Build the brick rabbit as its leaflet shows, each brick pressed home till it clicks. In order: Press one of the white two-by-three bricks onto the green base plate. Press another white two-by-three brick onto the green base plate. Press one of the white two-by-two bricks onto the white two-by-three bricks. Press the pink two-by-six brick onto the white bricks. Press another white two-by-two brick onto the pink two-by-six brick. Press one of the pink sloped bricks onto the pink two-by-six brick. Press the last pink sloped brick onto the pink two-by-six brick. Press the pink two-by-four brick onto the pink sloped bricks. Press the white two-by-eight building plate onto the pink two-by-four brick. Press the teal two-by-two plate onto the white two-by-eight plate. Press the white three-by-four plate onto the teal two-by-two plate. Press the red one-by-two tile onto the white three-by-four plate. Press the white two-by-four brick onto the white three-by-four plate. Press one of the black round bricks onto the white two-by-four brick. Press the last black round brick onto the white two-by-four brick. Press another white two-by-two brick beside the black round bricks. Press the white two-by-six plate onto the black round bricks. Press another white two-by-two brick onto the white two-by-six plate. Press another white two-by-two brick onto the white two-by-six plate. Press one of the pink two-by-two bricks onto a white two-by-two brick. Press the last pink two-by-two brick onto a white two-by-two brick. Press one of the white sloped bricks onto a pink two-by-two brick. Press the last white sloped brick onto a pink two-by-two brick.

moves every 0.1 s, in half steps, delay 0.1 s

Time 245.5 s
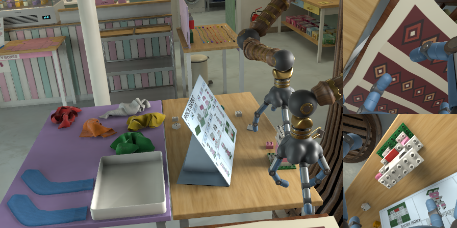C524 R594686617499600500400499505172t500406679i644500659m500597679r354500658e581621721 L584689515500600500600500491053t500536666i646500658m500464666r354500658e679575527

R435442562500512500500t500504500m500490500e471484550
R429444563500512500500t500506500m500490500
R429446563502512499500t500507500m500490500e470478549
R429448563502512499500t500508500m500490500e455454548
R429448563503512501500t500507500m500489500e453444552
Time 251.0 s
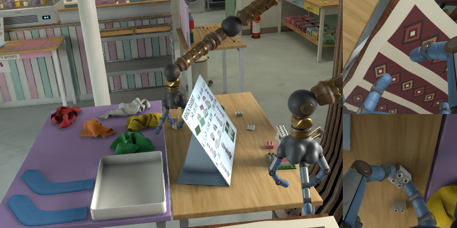C524 R487723713500600500424500565027t500476679i644500660m500523679r356500659e569614767 L584689515500600500600500491053t500536666i646500658m500464666r354500658e679575527

R504430499i492500506m500482491r508500506e489474527
R505408497500500500500i492500506r508500506e484464534
R506394494i492500505r508500505e483462533
R509390492499498498500i492500505r508500505e483464525
R510388486i492500505r508500505e483460518
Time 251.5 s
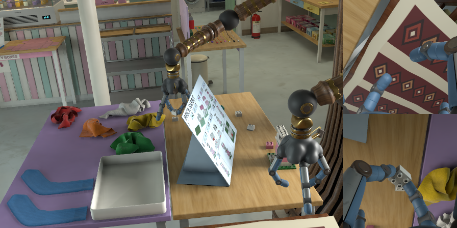C524 R488700712499600500424499565026t500477678i630500670m500522679r370500670e567607778 L584689515500600500600500491053t500536666i646500658m500464666r354500658e679575527

R512390482499498498500i492500505r508500505e480460510
R515392476501496497500i493500504r508500504e481458503
R520394472502494499500e479458497
R525396465500494500500e478458493
R529402457499494498500i498500500r504500501e479460485
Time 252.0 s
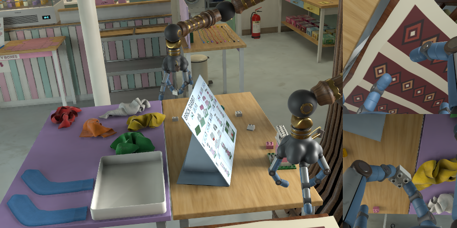C524 R492670705499600500422499562026t500477678i620500675m500522679r381500676e563597784 L584689515500600500600500491053t500536666i646500658m500464666r354500658e679575527

R535408448501492497500e479462475
R541414442501490497500i498500501e481468467
R549426437499490498500i497500501e481470464
R556438432499488498500e484476460
R567454427499486498500e485482455
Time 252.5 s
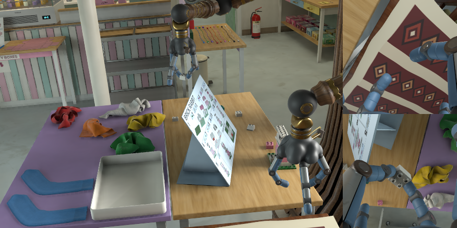C524 R503648689499600500417499556026t500477678i617500677m500522679r385500677e558587780 L584689515500600500600500491053t500536666i646500658m500464666r354500658e679575527

R572468427500486500500
R577486428500486500500
R582502428499486498500
R583516429501486497500e500516445
R581524433500486500500e501514447
